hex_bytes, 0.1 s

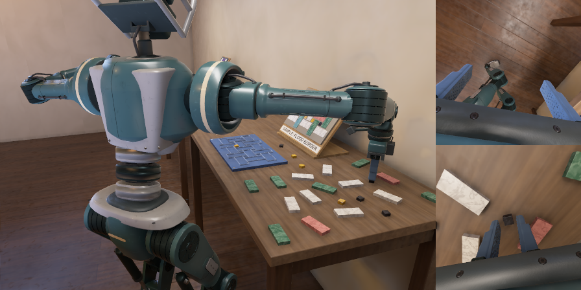R 485 455 888, 0 100 0, 49 0 87, 27. L -420 333 1281, 0 100 0, 86 0 50, 110. Base. Camera 485, -1 36 93, 100 3 0

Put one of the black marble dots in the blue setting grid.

7FA7F9829800800800C1D800800800800800800000800800800
